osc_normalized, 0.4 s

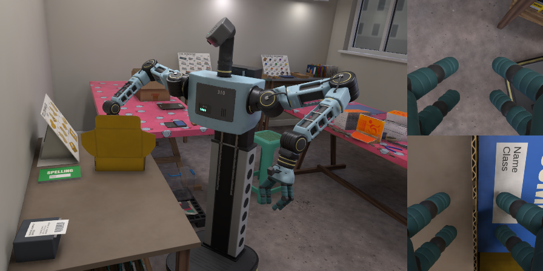R 195 -522 56, -7 8 -99, 76 65 0, 41, tips 19 -30 131, 19 27 131, -19 28 131, -19 -27 131. L 340 392 151, 32 -8 -95, -24 -97 0, 30, tips 19 23 131, 19 -23 131, -19 -23 131, -19 23 131. Base. Camera 1297 702 729, -80 -50 -34, -55 83 6

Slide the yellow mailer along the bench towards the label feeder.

[0.000, 0.000, 0.000, 0.000, 0.000, 0.000, 0.50, 0.000, 0.039, 0.001, 0.000, -0.033, 0.002, 0.000, -0.035, 0.002, 0.000, 0.033, 0.002, 0.000, 0.000, 0.000, 0.000, 0.000, 0.000, 0.46, 0.000, 0.000, 0.000, 0.000, 0.000, 0.000, 0.000, 0.000, 0.000, 0.000, 0.000, 0.000, 0.000, 0.000, 0.000]
